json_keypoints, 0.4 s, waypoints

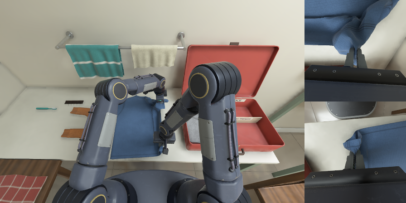R 332 -53 46, 0 10 -99, 0 99 10, 3. L 626 -63 91, 16 -15 -98, 99 3 16, 7. Base. Head 0 50. Camera 51 0 776, 64 0 -77, 0 -100 0
{"right": {"points": [332.1, -65.0, 165.3, 332.3, -64.2, 44.8, 332.4, -41.0, 47.2]}, "left": {"points": [606.0, -45.3, 208.0, 639.0, -62.7, 93.2, 612.2, -63.4, 88.8]}, "base": [0.0, 0.0, 0.000], "head": [0.000, 0.874]}

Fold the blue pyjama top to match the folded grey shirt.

{"right": {"points": [332.0, -73.5, 161.3, 332.3, -72.1, 40.8, 332.4, -49.9, 43.1]}, "left": {"points": [611.8, -74.2, 201.7, 642.6, -93.6, 86.6, 615.3, -94.3, 82.7]}, "base": [0.2, 0.0, 0.000], "head": [-0.003, 0.872]}
